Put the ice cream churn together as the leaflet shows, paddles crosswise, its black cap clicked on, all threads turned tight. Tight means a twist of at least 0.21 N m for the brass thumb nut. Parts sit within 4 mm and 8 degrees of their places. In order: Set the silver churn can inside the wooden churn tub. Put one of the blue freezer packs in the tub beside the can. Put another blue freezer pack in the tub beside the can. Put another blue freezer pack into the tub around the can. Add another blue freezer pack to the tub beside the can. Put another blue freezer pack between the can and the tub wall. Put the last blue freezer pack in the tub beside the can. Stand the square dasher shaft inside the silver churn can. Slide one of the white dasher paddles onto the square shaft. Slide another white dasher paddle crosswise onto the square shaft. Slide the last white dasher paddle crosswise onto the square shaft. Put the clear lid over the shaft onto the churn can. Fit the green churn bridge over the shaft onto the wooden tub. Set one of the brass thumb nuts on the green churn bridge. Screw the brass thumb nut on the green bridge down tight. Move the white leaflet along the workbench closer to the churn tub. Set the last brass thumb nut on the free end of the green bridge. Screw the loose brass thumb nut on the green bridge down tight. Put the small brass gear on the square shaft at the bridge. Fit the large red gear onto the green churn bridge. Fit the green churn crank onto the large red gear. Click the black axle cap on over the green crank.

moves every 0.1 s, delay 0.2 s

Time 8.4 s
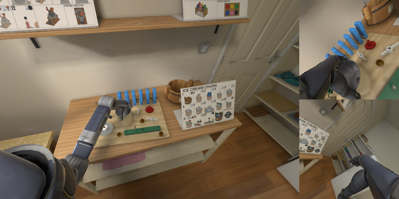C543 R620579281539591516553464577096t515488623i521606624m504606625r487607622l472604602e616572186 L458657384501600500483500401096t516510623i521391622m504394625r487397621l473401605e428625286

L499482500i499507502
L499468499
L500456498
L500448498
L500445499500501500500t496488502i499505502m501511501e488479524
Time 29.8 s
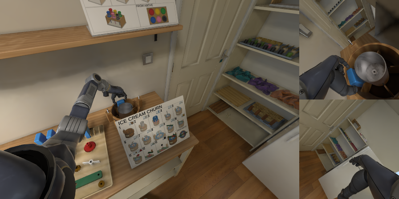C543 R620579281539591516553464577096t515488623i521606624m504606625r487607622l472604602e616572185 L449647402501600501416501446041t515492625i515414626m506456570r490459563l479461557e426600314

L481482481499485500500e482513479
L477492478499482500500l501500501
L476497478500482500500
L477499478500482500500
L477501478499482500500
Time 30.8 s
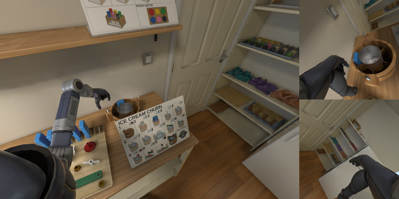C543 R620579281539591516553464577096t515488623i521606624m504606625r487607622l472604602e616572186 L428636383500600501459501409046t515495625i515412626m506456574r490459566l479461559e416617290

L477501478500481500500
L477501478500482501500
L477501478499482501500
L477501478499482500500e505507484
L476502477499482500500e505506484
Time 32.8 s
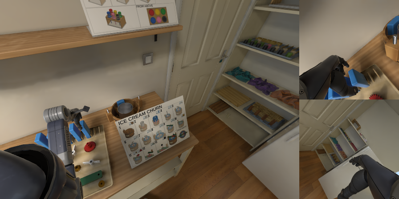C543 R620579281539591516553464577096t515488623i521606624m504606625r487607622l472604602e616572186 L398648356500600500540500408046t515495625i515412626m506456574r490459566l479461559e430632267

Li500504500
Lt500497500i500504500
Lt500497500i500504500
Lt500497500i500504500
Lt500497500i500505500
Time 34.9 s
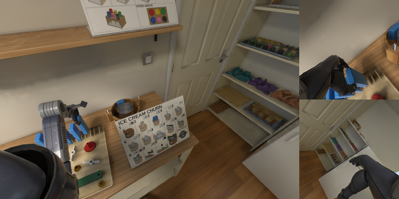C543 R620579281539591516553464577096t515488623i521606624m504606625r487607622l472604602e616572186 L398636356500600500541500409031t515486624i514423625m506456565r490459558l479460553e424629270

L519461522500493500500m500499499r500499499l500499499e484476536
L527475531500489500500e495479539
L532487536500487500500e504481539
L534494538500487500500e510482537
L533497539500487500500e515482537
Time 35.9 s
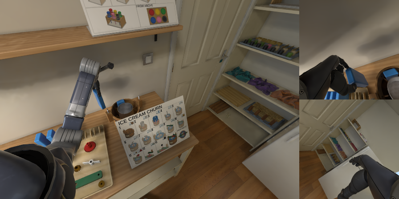C543 R620579281539591516553464577096t515488623i521606624m504606625r487607622l472604602e616572185 L425613388500600499571500430032t515486624i514423625m506455563r490458556l478458551e423606308

L546498520500489500500
L549497513500490500500
L549498508501491500500
L547499505501492500500
L537502503500494500500
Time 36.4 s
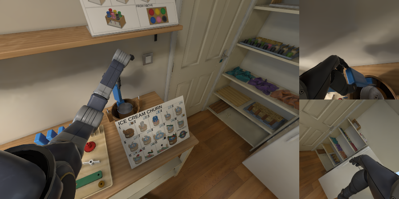C543 R620579281539591516553464577096t515488623i521606624m504606625r487607622l472604602e616572185 L450613402500600499585499448032t515486624i514423625m506455563r490458556l478458551e443594323

L523505501500497500500
L510506500t500477496i504523496r499499500
L501503500
L498501499
hold
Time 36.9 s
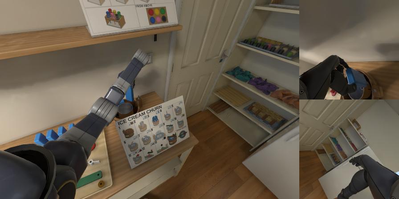C543 R620579281539591516553464577096t515488623i521606624m504606625r487607622l472604602e615572185 L467615404499600499590500456032t514486624i515423625m506455563r490458556l478458551e456589326

hold
hold
L498504498500495500500t503478496
L497509498501492500500
L498511499501494500500
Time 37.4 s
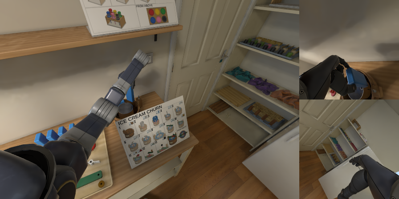C543 R620579281539591516553464577096t515488623i521606624m504606625r487607622l472604602e616572185 L467616404500600499590500455032t513486624i516423626m506455563r490457556l478458551e456589326

L498511499e499500500
L498511498t504477496i501522495
L498513498
L500520499
L500526499
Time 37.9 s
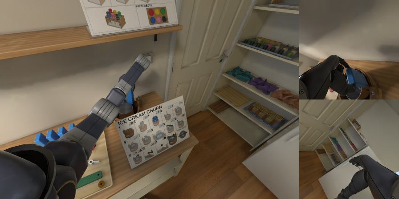C543 R620579281539591516553464577096t515488623i521606624m504606625r487607622l472604602e616572185 L466622404499600500593500463032t514486624i516423626m506455563r490457556l478458551e457590326

L499529499
L499530499
L499530499
L499529499
L499525499
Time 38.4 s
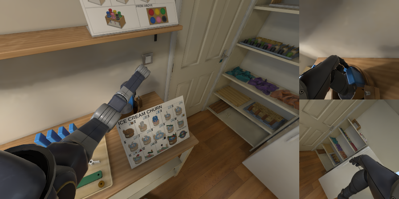C543 R620579281539591516553464577096t515488623i521606624m504606625r487607622l472604602e616572185 L466637404500600500593500463032t515486624i515423626m506455563r490457556l478458551e458595323

L500519499
L499512499
L499508498t501483498i502517497
Lt500494499i500506499
L499499499t500501500i500499500
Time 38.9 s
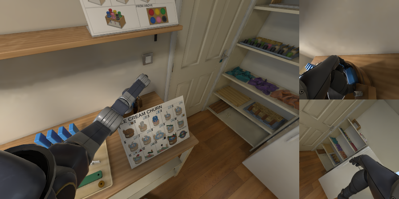C543 R620579281539591516553464577096t515488623i521606624m504606625r487607622l472604602e616572185 L466650404500600500593500463032t515486624i515423626m506455563r490457556l478458551e460598322

L499498499t500502500i500498500
Lt500503500i500497500
Lt500504500i500497500
Lt500504500i500493500m500501505r500502503l500502504
Li500495500m500501506r500503504l500501503
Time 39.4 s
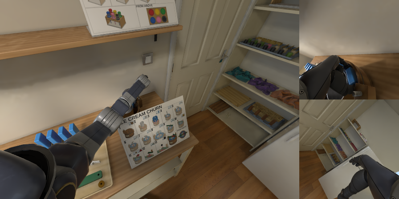C543 R620579281539591516553464577096t515488623i521606624m504606625r487607622l472604602e616572185 L466650404500600500593500463036t515489624i515420626m506455563r490457556l478458551e460598322

Lt500501500i500498500m500500506r500502507l501502506
Lm500500506
L498500499m500500505r500500504l500500503
Lm500500504l500500502
Lm500500502r500500502
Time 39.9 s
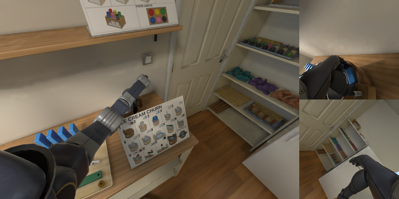C543 R620579281539591516553464577096t515488623i521606624m504606625r487607622l472604602e616572185 L466650404500600500593500463042t515492624i515415626m506456570r490460563l478461557e460598322

hold
Ll501500501
L499495499
L499487499
L499475499
L499463498
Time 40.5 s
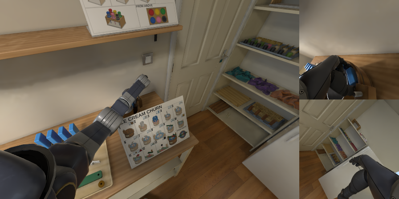C543 R620579281539591516553464577096t515488623i521606624m504606625r487607622l472604602e616572185 L466650404500600500593500463042t515492624i515415626m506456574r490460566l479461559e459598322

L499462499
L499471499
L499483499
L499493499
hold
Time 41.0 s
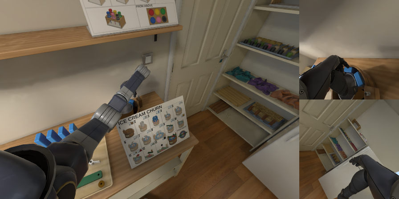C543 R620579281539591516553464577096t515488623i521606624m504606625r487607622l472604602e616572185 L466633404500600500593500463042t515492624i515415626m506456574r490460566l479461559e458595324

hold
B500500504
B499500516
B499499533
B499499548
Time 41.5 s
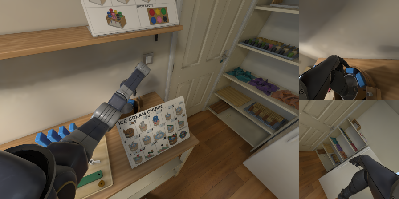C543 R620579281539591516553464577096t515488623i521606624m504606625r487607622l472604602e615572185 L466631404500600500593500463042t515492624i515415626m506456574r490460566l479461559e458594324

B498499558
B497499564
B498499564
B498499558
B498499548
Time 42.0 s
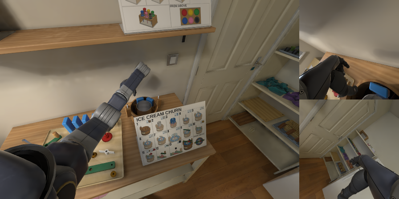C543 R620579281539591516553464577096t515488623i521606624m504606625r487607622l472604602e615572182 L466632404500600500593500463042t515492624i515415626m506456574r490460566l479461559e460594325

B499499534
B500499516
hold
hold
hold
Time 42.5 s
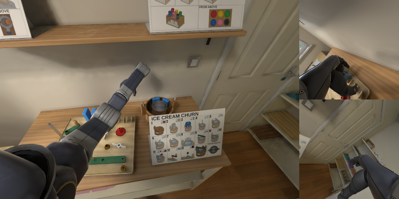C543 R620579281539591516553464577096t515488623i521606624m504606625r487607622l472604602e616572185 L466632404500600500593500463042t515492624i515415626m506456574r490460566l479461559e458594324

hold
hold
L493499496500505500500
L488499492500511500500t500502500i500497500
L484501488500515500500
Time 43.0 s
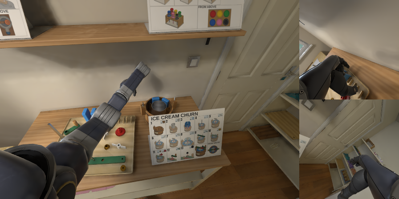C543 R620579281539591516553464577096t515488623i521606624m504606625r487607622l472604602e616572185 L466631404500600500593500462042t515492624i515415626m506456574r490460566l479461559e458594324

L482503487500518500500t500502500
L481504487500519499500
L481504487500518499500
L482504487500518500500
L482504488500519500500
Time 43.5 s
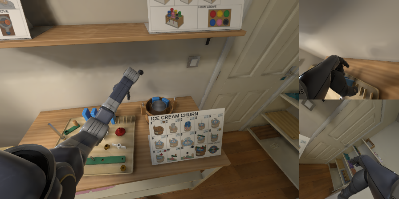C543 R620579281539591516553464577096t515488623i521606624m504606625r487607622l472604602e616572185 L457633398500600500576500435045t515494624i515412626m506456574r490460566l479461559e445607316

L481503488500519500500
L481504487500518500500
L482504487500518500500e482511479
L482504487500518500500
L481504488500518500500
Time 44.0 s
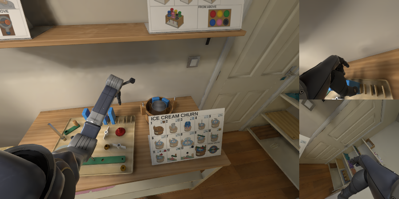C543 R620579281539591516553464577096t515488623i521606624m504606625r487607622l472604602e616572186 L447635392500600500549500413045t515494624i515412626m506456574r490460566l479461559e434616303

L481505488500519500500
L482506487500519500500
L483507487500517500500
L487510490500513499500
L491511494500508499500
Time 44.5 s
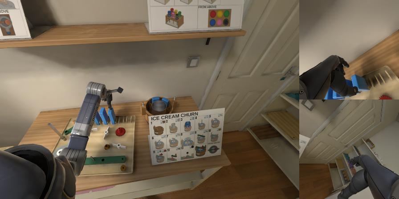C543 R620579281539591516553464577096t515488623i521606624m504606625r487607622l472604602e616572186 L438638385499600500515500401045t515494624i515412626m506456574r490460566l479461559e426622292

L496508497
L499502499500501500500
hold
hold
L500506499
L500512500
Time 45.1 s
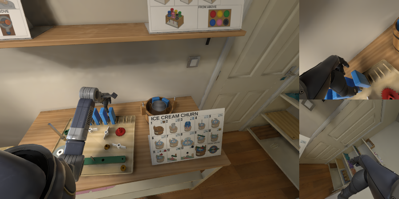C543 R620579281539591516553464577096t515488623i521606624m504606625r487607622l472604602e616572186 L435642383500600500504500400045t515494624i515412626m506456574r490460566l479461559e425624287

L500515500499499500500
L500516499
L500515499
L500512499t500496500i500503500
L500507499t500495500i500504500
